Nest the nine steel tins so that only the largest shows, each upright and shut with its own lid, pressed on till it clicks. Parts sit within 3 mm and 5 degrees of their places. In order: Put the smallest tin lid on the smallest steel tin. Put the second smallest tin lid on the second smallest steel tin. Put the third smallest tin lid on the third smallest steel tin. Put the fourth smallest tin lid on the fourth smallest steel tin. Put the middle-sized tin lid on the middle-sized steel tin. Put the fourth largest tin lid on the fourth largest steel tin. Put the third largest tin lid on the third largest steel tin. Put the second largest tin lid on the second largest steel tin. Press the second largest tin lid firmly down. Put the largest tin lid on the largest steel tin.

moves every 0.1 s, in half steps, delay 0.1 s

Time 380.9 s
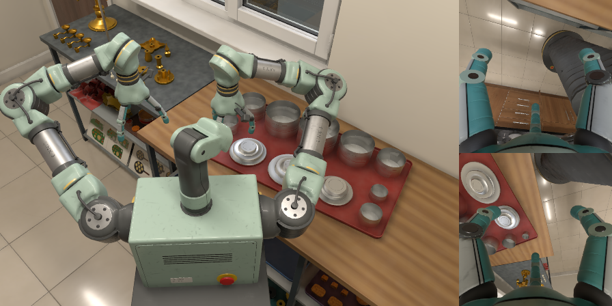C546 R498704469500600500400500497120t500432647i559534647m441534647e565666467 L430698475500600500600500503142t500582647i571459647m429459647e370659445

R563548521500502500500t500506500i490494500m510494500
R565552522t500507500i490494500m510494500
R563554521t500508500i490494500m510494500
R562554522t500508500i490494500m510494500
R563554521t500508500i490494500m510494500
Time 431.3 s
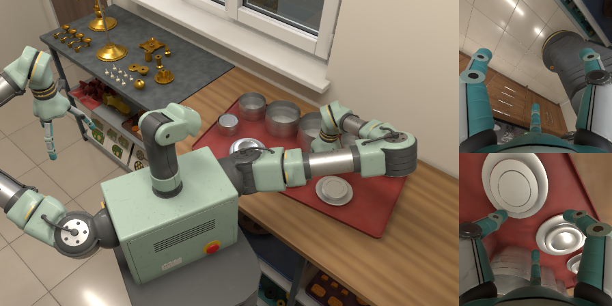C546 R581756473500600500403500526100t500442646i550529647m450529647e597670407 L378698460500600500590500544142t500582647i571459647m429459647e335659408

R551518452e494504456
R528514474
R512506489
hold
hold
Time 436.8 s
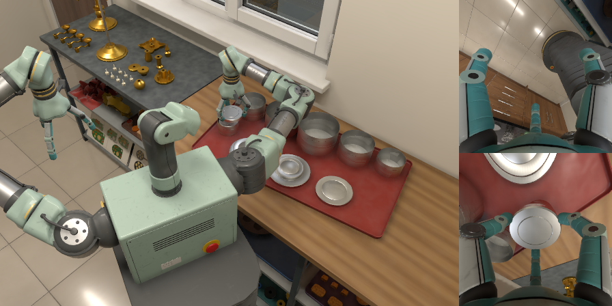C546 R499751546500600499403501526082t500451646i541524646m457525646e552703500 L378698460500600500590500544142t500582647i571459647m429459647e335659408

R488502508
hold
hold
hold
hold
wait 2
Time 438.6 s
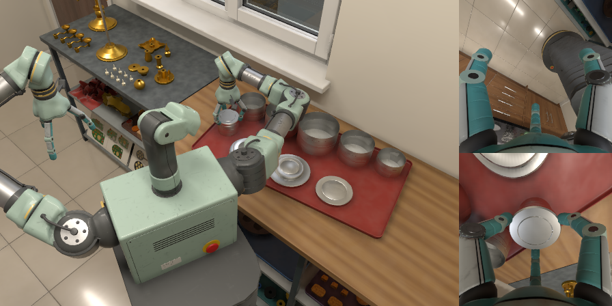C546 R498758546500600500403500526082t500451646i541524646m457525646e551707500 L378698460500600500590500544142t500582647i571459647m429459647e335659408

R500516497
R500516497
R500516497m534481489
R499516499
R500518497
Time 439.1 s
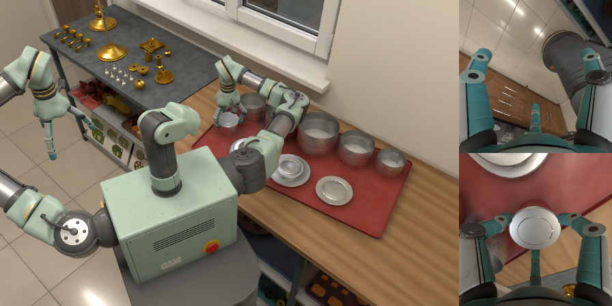C546 R498761546500600500403500526081t500451646i541524646m457525646e551709500 L378698459500600500590500544142t500582647i571459647m429459647e335659408

R500518497
hold
R500516497
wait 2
R500506497
R500496497
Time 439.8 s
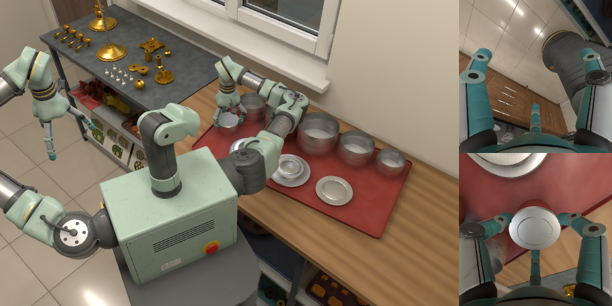C546 R498762546500600500403500526081t500450646i541524646m457524646e551709500 L378698459500600500590500544142t500582647i571459647m429459647e335659408

R500478497
R503458497
R513422493
R526396487
R550386477
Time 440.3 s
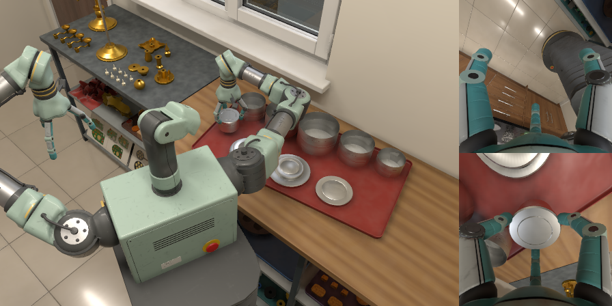C546 R500751546500600500403500526081t500450646i541524646m457525646e553703500 L378698460500600500590500544142t500582647i571459647m429459647e335659408

R573398469
R597426463
R611452458
R621474454
R623484452
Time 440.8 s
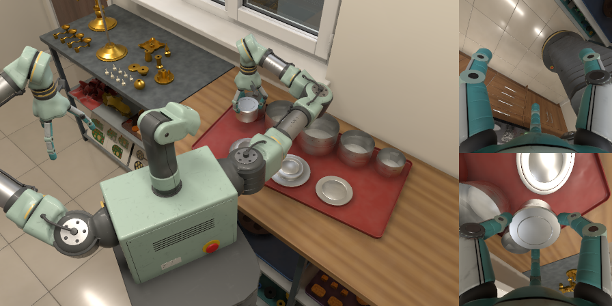C546 R521736538500600500403500526081t500450646i541524646m457525646e569694489 L378698460500600500590500544142t500582647i571459647m429459647e335659408

R624488451
R623488452
R624488451
R623490452
R624490451
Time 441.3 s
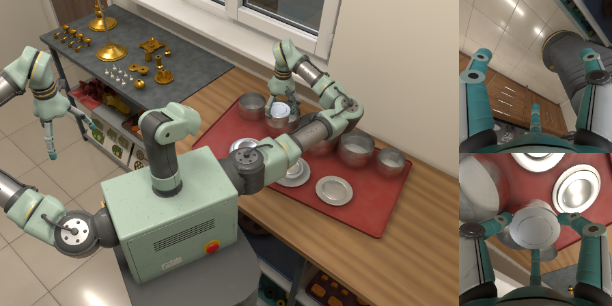C546 R550735527500600500403500526081t500450646i541524646m457525646e586692469 L378698460500600500590500544142t500582647i571459647m429459647e335659408

R623490452
R626488452
R624490454
R624490451
R623490452
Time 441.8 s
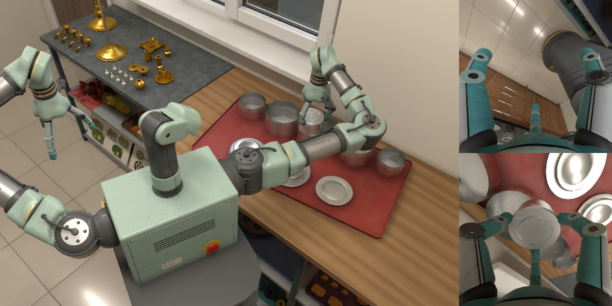C546 R578733517500600500403500526081t500450646i541524646m457525646e595690450 L378698460500600500590500544142t500582647i571459647m429459647e335659408

R624488451e518496441
R623488452e513492452
R623490452e510492458
R624490454m533480490
R626488452
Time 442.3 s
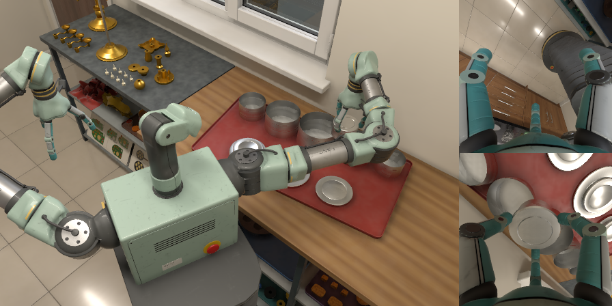C546 R607732507499600500403499526081t500450646i541524646m457525646e599688438 L378698460500600500590500544142t500582647i571459647m429459647e335660408

R624488451
R624492451
R622500451
R614516455
R603534460
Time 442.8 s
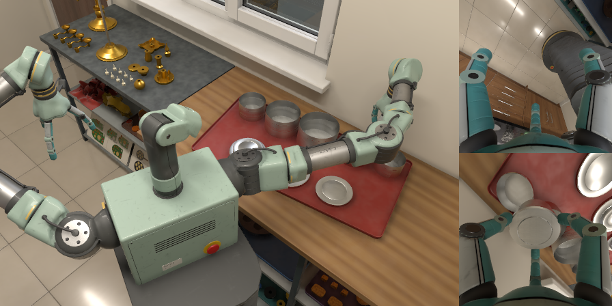C546 R635733496499600500403499526081t500450646i541524646m457524646e599684437 L378698460500600500590500544142t500582647i571459647m429459647e335660408

R573548472
R541550483
R514532492
R502512496
hold
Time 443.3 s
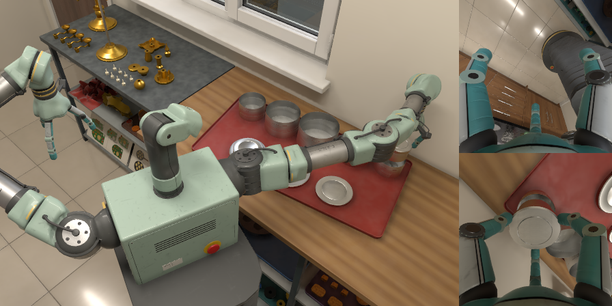C546 R645742492500600500403500526081t500450646i541524646m457524646e598688440 L378698460500600500590500544142t500582647i571459647m429459647e335660408

hold
hold
R497514497
R494534497
R494550497
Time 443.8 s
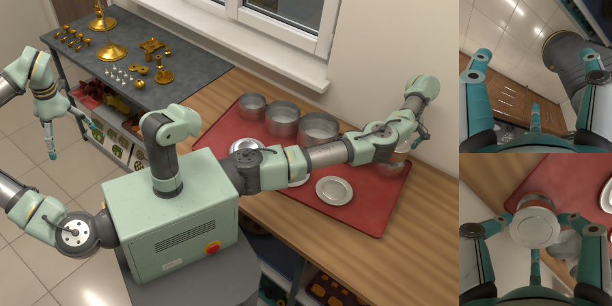C546 R645745492500600500403500526081t500450646i541524646m457524646e599689439 L378698460500600500590500544142t500582647i571459647m429459647e335660408

R497550497i469481490
R499542496
R497530497
R497520497
R497514497
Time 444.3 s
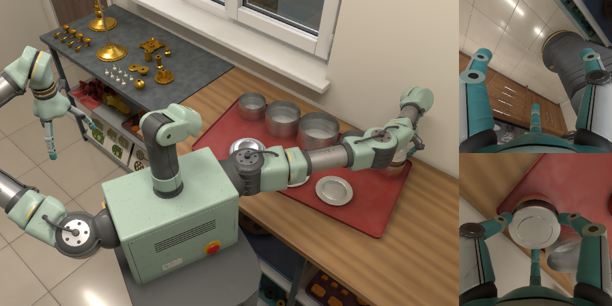C546 R645755492500600500403500526081t500450646i541524646m457524646e599693439 L378698460500600500590500544142t500582647i571459647m429459647e335660408

R500508497
hold
hold
hold
R496498496t500520497i476485494m526485494
Rt500507499i491495499m509495499
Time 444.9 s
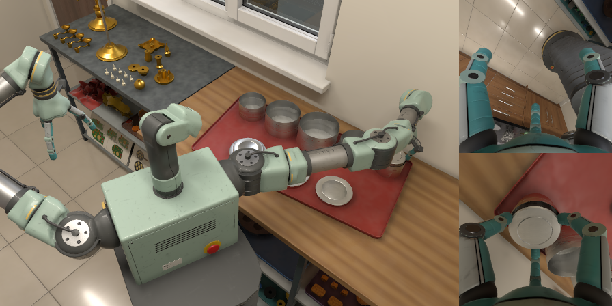C546 R645757492500600500403500526082t500450646i541524646m457525646e599694439 L378698460500600500590500544142t500582647i571459647m429459647e335660408

Rt500499500i501500500m499500500
Rt500498500i501501500m498501500
Rt500497500i502501500m497501500
R497492497t500496500i503502500m497502500
R494476497t500489500i511506500m490506500
